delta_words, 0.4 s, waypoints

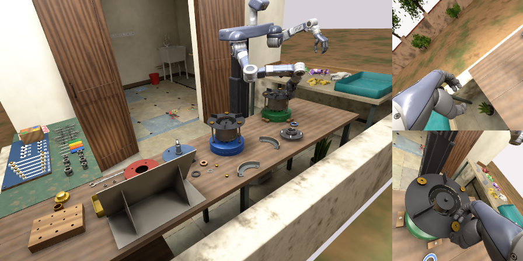R 618 576 1521, 0 100 0, 11 0 99, 32, tips 16 23 124, 24 71 125, 6 71 125, -10 40 66, -21 39 59. L 964 359 1861, 0 100 0, -50 0 87, 38, tips 15 -20 124, 24 -73 126, 6 -73 126, -10 -40 66, -21 -39 60. Base. Camera 782, -4 47 88, 100 9 0

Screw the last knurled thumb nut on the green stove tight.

R down 1 tipaway 0 close 7t499504500i500497500m500496500r499500500l500500499 L right 1 open 1t500500500i500500500m500500500r500500500l499500500 B500500500
